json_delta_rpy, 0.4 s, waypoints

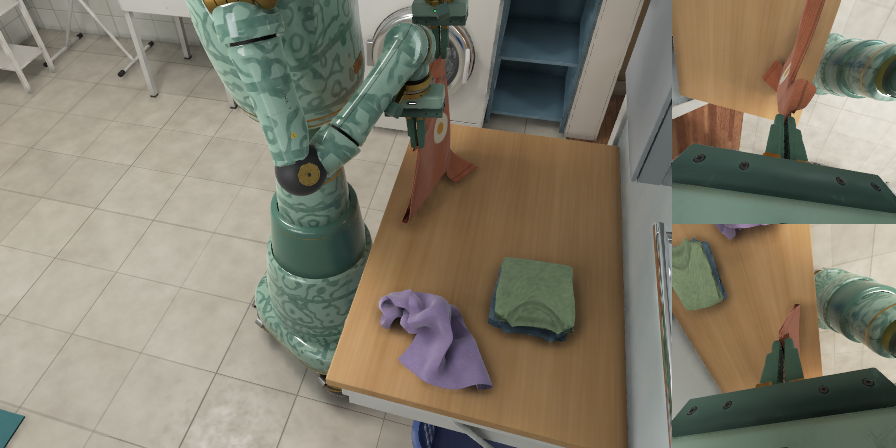R 298 -124 1059, 11 0 -99, -99 -1 -11, 4. L 301 116 1119, 9 -1 -100, -100 0 -9, 3. Base. Camera 438 -1022 1790, -24 64 -73, 96 28 -6

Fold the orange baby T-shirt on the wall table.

{"right": {"position": {"x": -6.1, "y": 0.1, "z": 37.5}, "rotation": {"roll": 0.2, "pitch": -1.8, "yaw": 0.0}, "grip": 0.06}, "left": {"position": {"x": -4.9, "y": 1.9, "z": 38.5}, "rotation": {"roll": 0.1, "pitch": -1.2, "yaw": 0.0}, "grip": 0.00}}
